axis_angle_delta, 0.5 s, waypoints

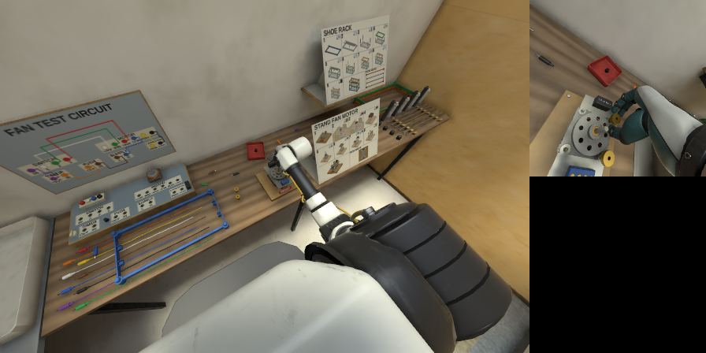R 488 -367 895, 0 -1 -100, 99 -17 0, 24, tips 15 27 125, 24 66 126, 6 66 125, -10 41 64, -21 39 58. Base. Head -29 55. Camera 54 -37 1553, 50 -28 -82, -49 -87 0

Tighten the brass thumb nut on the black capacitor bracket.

position: 0.0 -0.1 -0.1; rotation: 0.02 0.02 -1.00 18.2; gripper: 0.6; thumb: 0.1 0.9 -0.2; index: 0.0 -0.6 -0.1; middle: 0.0 -0.6 -0.1; ring: 0.0 0.0 0.1; little: 0.0 0.0 0.1
base: 0.0 0.0 0.0
